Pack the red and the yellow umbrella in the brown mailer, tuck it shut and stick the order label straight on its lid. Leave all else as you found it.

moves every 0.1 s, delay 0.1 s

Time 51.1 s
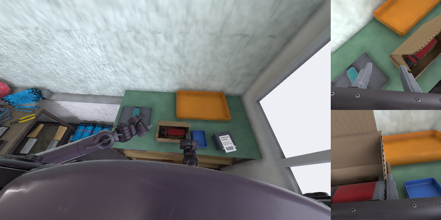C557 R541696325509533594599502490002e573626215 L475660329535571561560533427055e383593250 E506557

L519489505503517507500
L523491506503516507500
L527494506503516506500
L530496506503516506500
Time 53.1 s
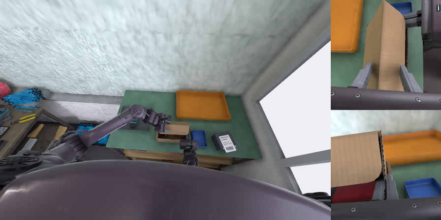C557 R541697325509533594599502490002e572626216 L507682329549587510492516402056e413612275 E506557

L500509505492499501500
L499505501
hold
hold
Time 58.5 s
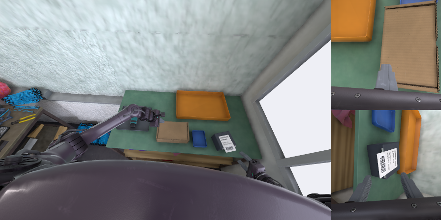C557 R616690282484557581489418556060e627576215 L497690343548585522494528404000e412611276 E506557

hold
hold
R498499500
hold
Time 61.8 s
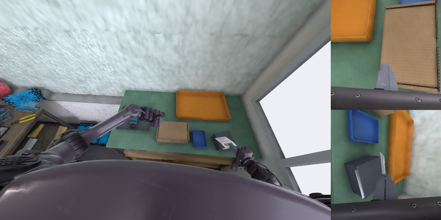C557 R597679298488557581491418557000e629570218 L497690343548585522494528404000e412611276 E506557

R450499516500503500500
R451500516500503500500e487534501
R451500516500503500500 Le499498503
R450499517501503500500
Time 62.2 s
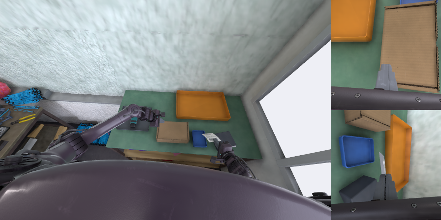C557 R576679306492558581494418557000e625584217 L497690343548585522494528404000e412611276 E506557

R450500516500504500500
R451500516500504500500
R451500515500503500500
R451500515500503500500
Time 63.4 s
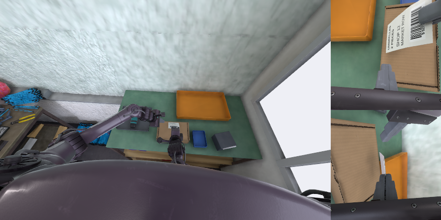C557 R516680327504558582502418558000e576626228 L498690343548585522494528404000e413611276 E506557

hold
hold
hold
R500499499
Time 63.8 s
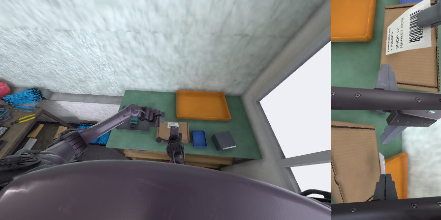C557 R515680327504558582502418558000e575627229 L498690343548585522494528404000e412611276 E506557

R501499498
hold
hold
R501500499
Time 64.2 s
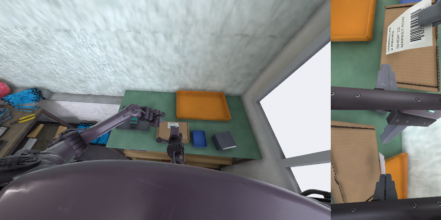C557 R516680327504558582502418558000e575626229 L498690343548585522494528404000e412611276 E506557

hold
hold
R501509500501501500500 L509502500497500500500
R502519499 L518504501493500500500
R501521496 L523505502492500500500
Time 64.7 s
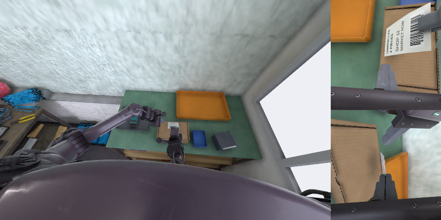C557 R516683327505557582503418557000e575627229 L501691343548586519494524403000e414611278 E506557

R501520492 L523506501493500500500
R500519490 L523506499495500501500
R500517490 L523506499497500501500
R499515491 L522507498
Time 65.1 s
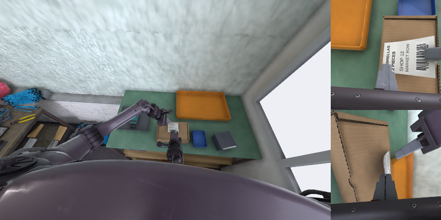C557 R516692324505557582503418557000e572627228 L510694344548587510494515401000e425612283 E506557

R499514493 L520508498
R500513495 L515510498
R500511497 L509512498
R500506498 L504511499
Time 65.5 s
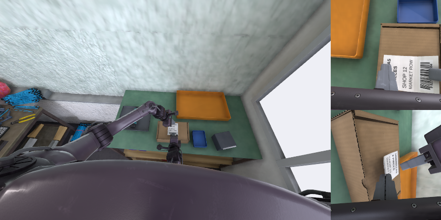C557 R515698322505557582503418557000e570627227 L518698343548587509494514401000e434613286 E506557

R500501498500500500513 L500509499
L500505499
L500505499
hold
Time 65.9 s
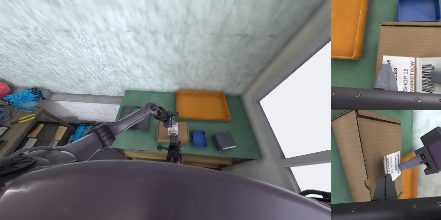C557 R516700322505557582503418557000e569628228 L519701344548587510494514401000e437613286 E506557

hold
hold
hold
hold
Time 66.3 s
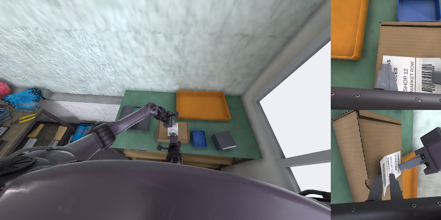C557 R516699322505557582503418557013e569628228 L519701344548587510494514401000e437613287 E506557

hold
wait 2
R501499501
hold
hold
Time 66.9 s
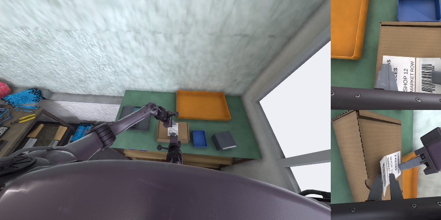C557 R516699322505557582503418557013e569628228 L519701344548587510494514401000e437613287 E506557

hold
R500493490
R500486479
R504482472
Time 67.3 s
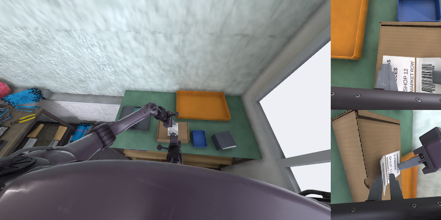C557 R516698321505557582503418557013e570627227 L519701344548587510494514401000e437613286 E506557

R510481471500501500540 L500503498
R524483473500501500540 L500498497
R537486477500500500540e540485487 L499492493
R545488487501500500540 L499490481
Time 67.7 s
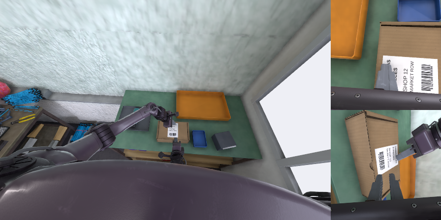C557 R521690308505558582503418557013e579625218 L519701343548587510494514401000e437613286 E506557

R548488497501500500540 L499495471
R548489503501500500540 L498505477
R547490506500500500540 L499511490
R540492507500500500540 L499510497
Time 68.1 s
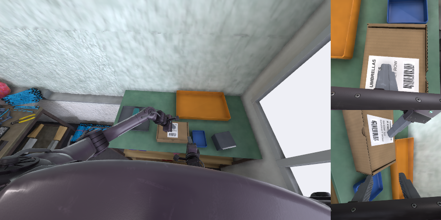C557 R541685306505557582503418557053e598615216 L518700335548587510494514401000e430616281 E506557

R530493505500500500540 L500505500
R516496502500500500533
R505499501 L500503499
R500500500 L500494498
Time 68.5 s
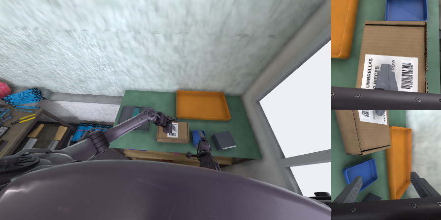C557 R555682308504557582503418557106e608607217 L518702334548587510494514401000e430616281 E506557

L499485494
L499485483
L497495472
L498508478
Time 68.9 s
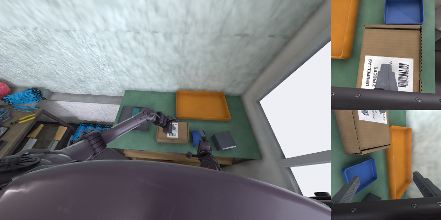C557 R555682308504557582503418557110e608607215 L518697330548587510494514401000e426616278 E506557

L499517491
L500515498
L500507500
hold
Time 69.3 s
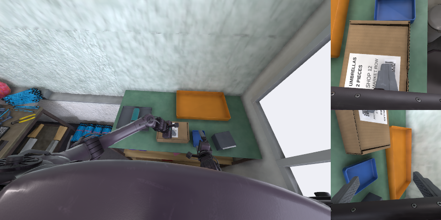C557 R555682308505557582503418557110e608607216 L517702325548587510494514401000e426618276 E506557

hold
hold
L499492499
L496480499501500500540
L484473500503500499540
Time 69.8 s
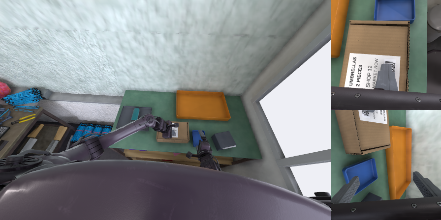C557 R555682308505557582503418557110e608607216 L517701325548587510494514401000e425617275 E506557

L467475499506500500540
L455480500508500500540
L450485500509500499540
L448487501509500499540
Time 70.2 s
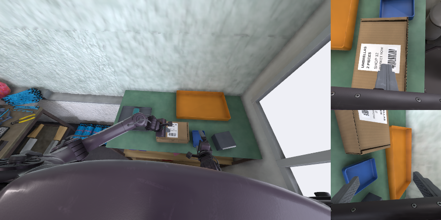C557 R555682308504557582503418557110e608607216 L505690325548586517494522403006e410613270 E506557

L449488501509500499540
L457490501508500499540
L467492501506500499540
L482496500504500500540
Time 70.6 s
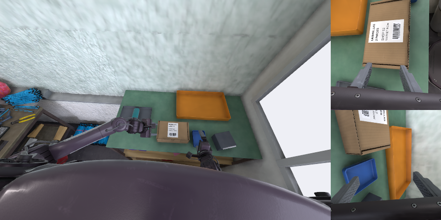C557 R555682308505557582503418557110e609607216 L484685326549583528495535406063e393603262 E506557

L495498500502500500532
L500500499
hold
hold
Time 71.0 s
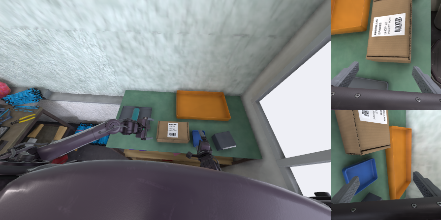C557 R555682308505557582503418557110e608607216 L479684326549581531495538408110e390600260 E506557

hold
hold
hold
hold
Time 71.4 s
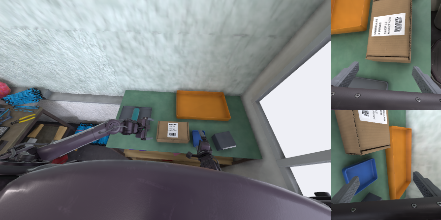C557 R555682308505557582503418557110e609607216 L479684326549581531495538408110e390600260 E506557

hold
hold
hold
hold
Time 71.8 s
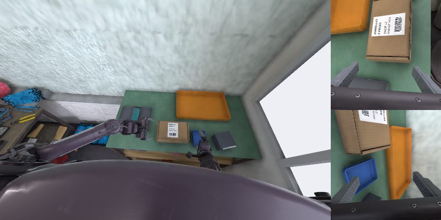C557 R555682308505557582503418557110e608607216 L479684326549581531495538408110e390600260 E506557

done
